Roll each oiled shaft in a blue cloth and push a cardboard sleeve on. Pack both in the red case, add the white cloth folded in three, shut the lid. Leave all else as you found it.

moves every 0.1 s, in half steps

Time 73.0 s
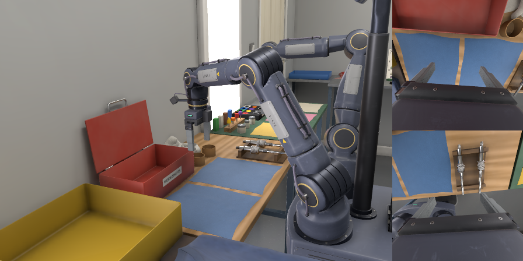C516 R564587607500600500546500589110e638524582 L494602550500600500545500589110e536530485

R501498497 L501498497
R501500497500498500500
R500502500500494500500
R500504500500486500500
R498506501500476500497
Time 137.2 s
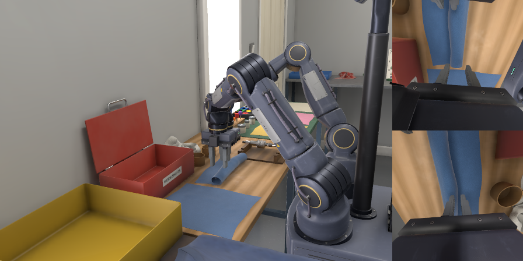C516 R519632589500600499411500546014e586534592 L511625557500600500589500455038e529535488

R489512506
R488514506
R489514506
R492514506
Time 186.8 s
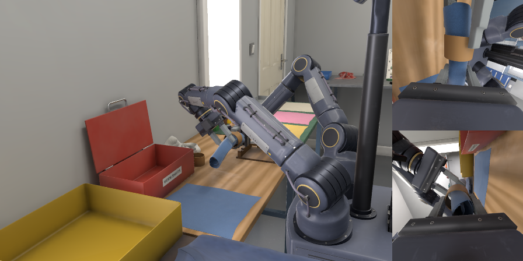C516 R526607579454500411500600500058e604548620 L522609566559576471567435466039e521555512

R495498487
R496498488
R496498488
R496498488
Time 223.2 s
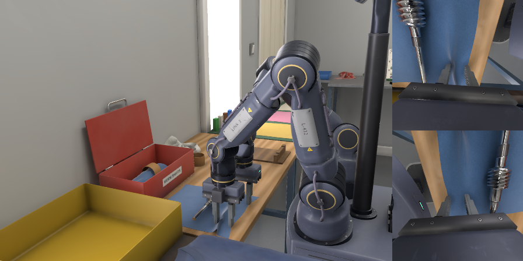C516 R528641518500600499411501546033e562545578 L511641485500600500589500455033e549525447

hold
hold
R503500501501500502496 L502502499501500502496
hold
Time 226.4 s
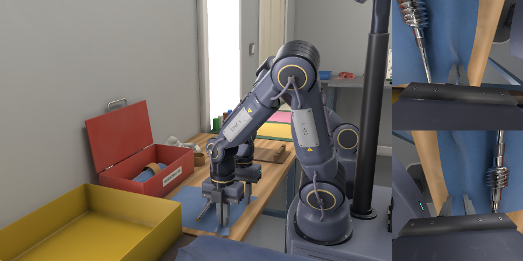C516 R528641518500600499411500546022e562545578 L511641485500600500589500455005e549525447

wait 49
R502500499500500500496
hold
hold
hold
hold
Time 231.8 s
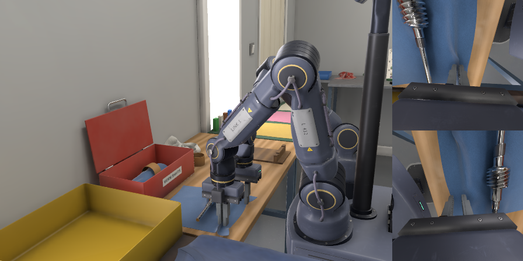C516 R528641518500600499411501546019e562545578 L511641485500600500589500455005e549525447

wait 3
R501498502
R501494502
R503488501
R502484499500500500507
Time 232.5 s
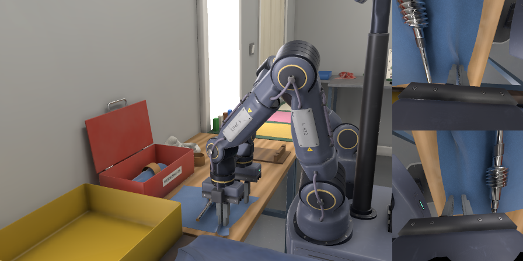C516 R528640518500600499411501546018e563545578 L511641485500600500589500455005e549525447

R500484500
R498486501501500502518 L504502498500500500495
R499490503
R497494504500500500529
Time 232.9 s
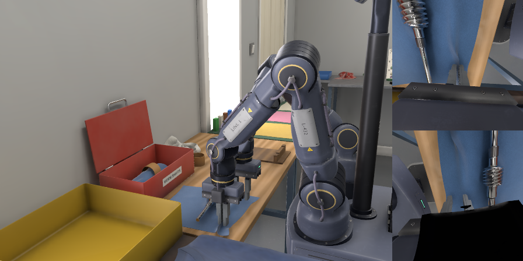C516 R528638518500600500411500546032e564544578 L511641485500600501589500455005e549525447

R497498504
R496498502500500500510
R496498502
R496498502500500500503
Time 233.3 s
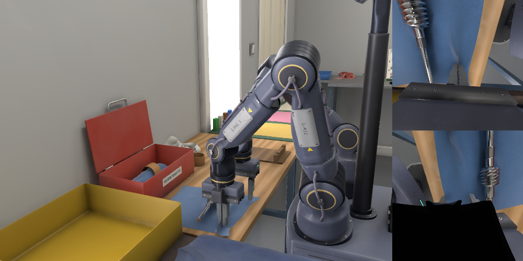C516 R527637519500600500411500546056e563544578 L511641485500600500589500455002e549525447

R499498503
hold
hold
hold
R500500500
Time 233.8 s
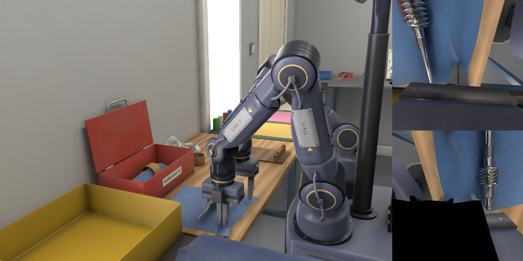C516 R526637519500600500411500546059e563544579 L511641485500600501589501455002e549525447

R500502500500500500505
R497504499
R497506499500500500508
R496506497
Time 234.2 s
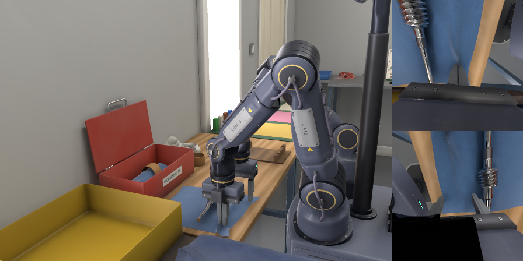C516 R525638519500600500411501546067e563545578 L511641485500600501589500455002e549525447

R498506496
R499504498
R500504500
R500506500
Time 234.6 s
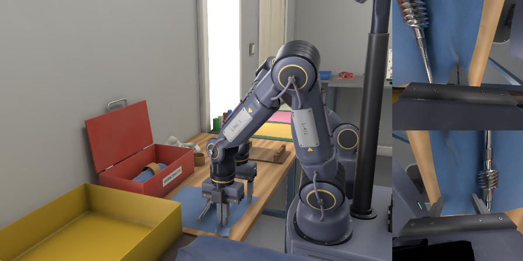C516 R525639518500600500411501546067e562545578 L511641485500600501589501455002e549525447

R500508500500500500503
R502508499
R502508499
R503506501
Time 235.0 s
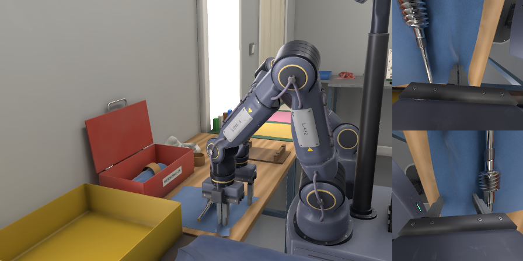C516 R524641518500600500411501546070e561546577 L511641485500600501589501455002e549525447

R503504501
R503504501500500500497
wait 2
R503502501500500500496
R503502501500500500509
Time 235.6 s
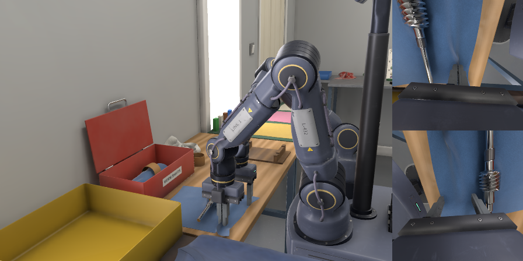C516 R524641518500600500411500546067e561546577 L511641485500600501589501455002e549525447

hold
hold
hold
R503502501500500500496
hold
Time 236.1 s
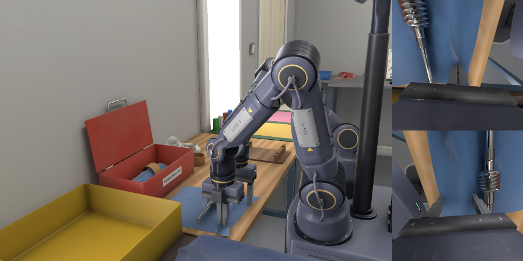C516 R524641518500600500411500546069e561546577 L511641485500600501589501455002e549525447

hold
hold
hold
hold
R503502501500500500496
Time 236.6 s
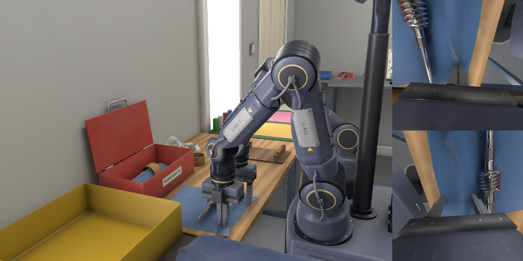C516 R524641518500600500411500546061e561546577 L511641485500600501589501455002e549525447

hold
hold
hold
R503502501500500500495
hold
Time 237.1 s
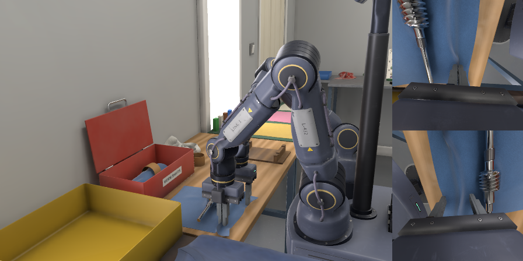C516 R524641518500600499411500546057e561546577 L511641485500600501589501455002e549525447

hold
hold
R503502501500500500496
hold
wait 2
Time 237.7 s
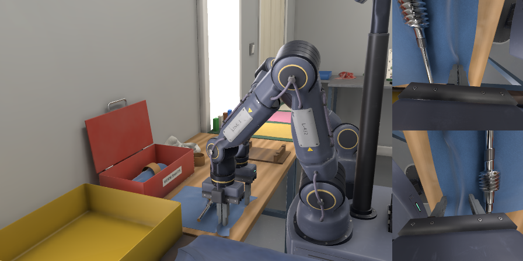C516 R524641518500600499411500546053e561546577 L511641485500600501589501455002e549525447

R503504501500500500496
hold
hold
hold
R503502501500500500495
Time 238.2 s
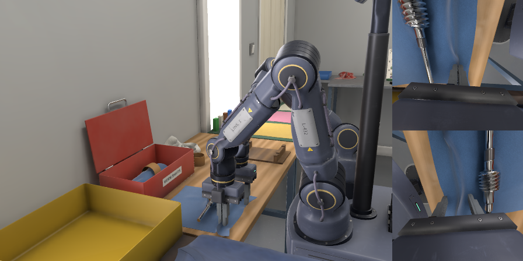C516 R524641518500600499411500546045e561546577 L511641485500600501589501455002e549525447

hold
hold
hold
R503502501500500500497
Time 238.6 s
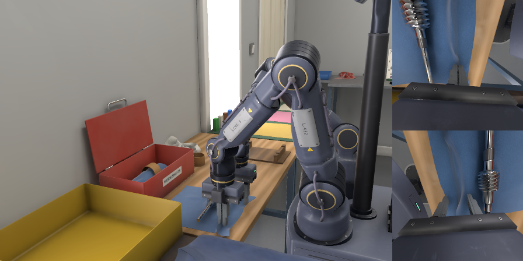C516 R524641518500600499411500546042e561546577 L511641485500600501589501455002e549525447

hold
hold
hold
R503504501500500500495
hold
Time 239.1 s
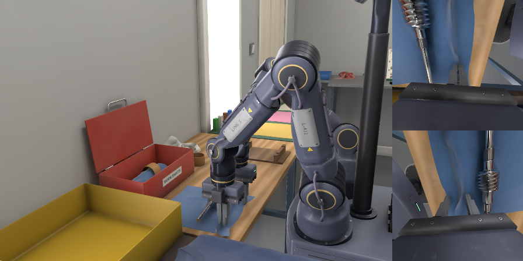C516 R524641518500600499411500545037e561546577 L511641485500600501589501455002e549525447

hold
hold
R503502501500500500496
hold
hold
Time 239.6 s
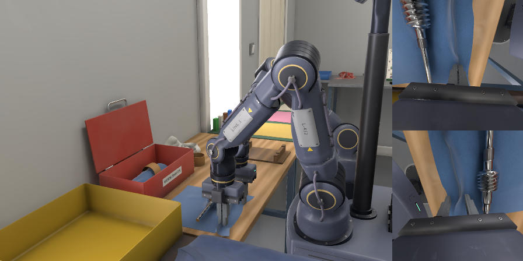C516 R524641518500600499411501545034e561546577 L511641485500600501589501455002e549525447

hold
hold
hold
R503502501500500500494
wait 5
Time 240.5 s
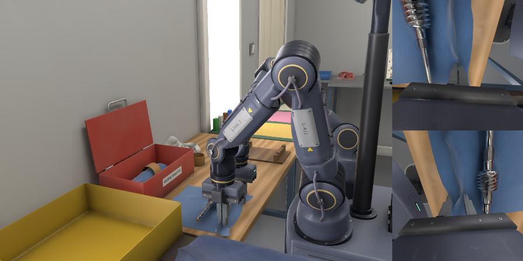C516 R524641518500600499411501545028e561546577 L511641485500600501589501455002e549525447

R503502501500500500495
hold
hold
hold
R503502501500500500494
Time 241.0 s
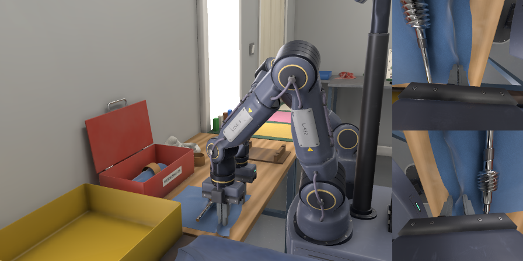C516 R524641518500600499411501545018e561546577 L511641485500600501589501455002e549525447

hold
hold
hold
R503502501500500500495
hold
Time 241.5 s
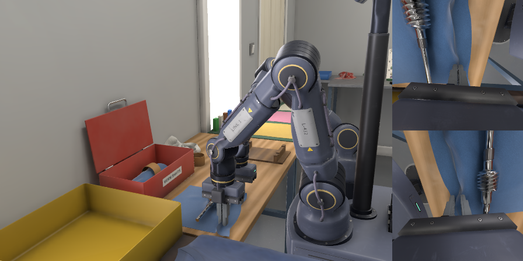C516 R524641518500600499411501545014e561546577 L511641485500600501589500455002e549525447

hold
hold
R503502501500500500495
hold
hold
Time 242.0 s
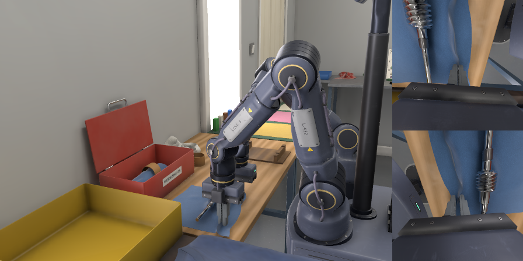C516 R524641518500600499411501545009e561546577 L511641485500600501589500455002e549525447

hold
R503502501500500500497
R503502501500500500497
hold
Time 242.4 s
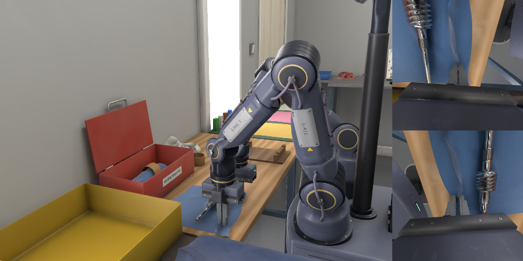C516 R524641518500600499411500545008e561546577 L511641485500600501589500455002e549525447

hold
hold
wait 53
R503500501 L504500498
R503496501 L502496499
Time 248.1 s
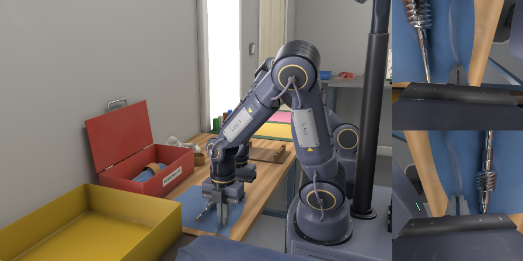C516 R524641518500600499411500545008e561546577 L511641485500600500589500455002e549525447

R501492502 L501490502
R500488504 L499484503
R498482505500502500495 L496478505
R497478504 L494476505
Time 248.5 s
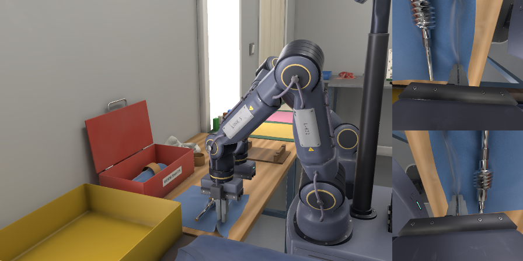C516 R524638519500600499411501546003e562545578 L510638486500600500589500455002e551525446

R496478505 L494476505
R494480505e502500508 L493478504
R493482508e500502509 L488480506
R491482509e501500506 L487480509
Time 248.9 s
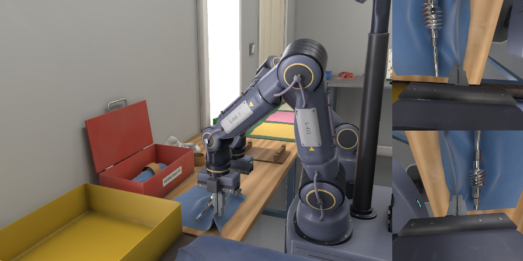C516 R522635520500600499411501546002e563545579 L507633487500600500589500455002e552525446

R491480509e505500504 L485480510
R491482509 L487482509
R489486510 L485484510
R488488511 L483488511
